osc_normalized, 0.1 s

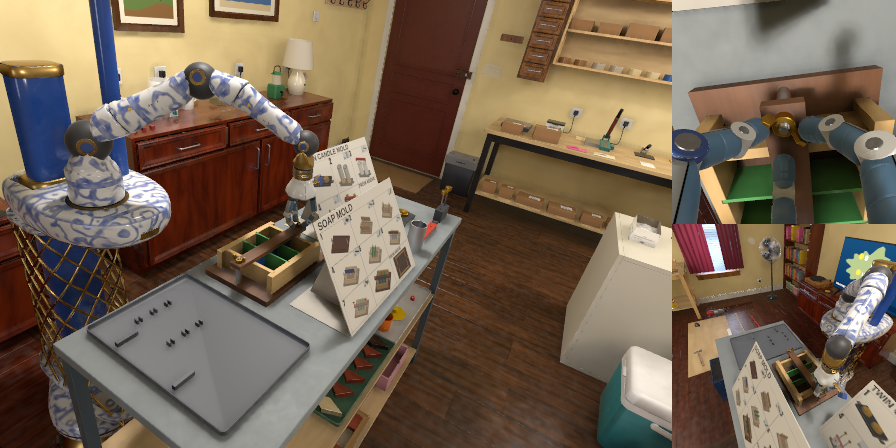R 521 343 946, 0 -1 -100, 80 -61 1, 26, tips 0 -21 146, 19 11 147, -18 10 147. Base. Camera 1133 -594 1549, -40 79 -47, 85 51 13

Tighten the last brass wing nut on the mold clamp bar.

[-0.008, 0.002, -0.001, 0.000, 0.001, -0.101, 0.62, 0.000, 0.000, 0.000, 0.000, 0.000, 0.000, 0.000, 0.000, 0.000, 0.000, 0.000, 0.000]
